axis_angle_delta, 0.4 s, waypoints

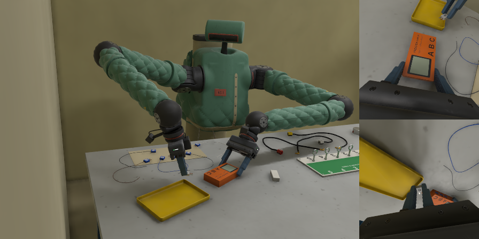R 852 -459 60, 6 27 -96, -96 27 1, 15. L 804 -263 21, 35 -61 -71, -87 -50 0, 70. Camera 1794 -761 592, -90 27 -34, 27 96 4

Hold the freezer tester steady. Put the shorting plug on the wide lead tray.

right position: 4.8 -3.7 0.2; rotation: 0.11 -0.03 0.99 26.5; gripper: 0.0
left position: 0.0 0.0 0.0; rotation: 0.54 0.83 -0.10 0.1; gripper: 6.0
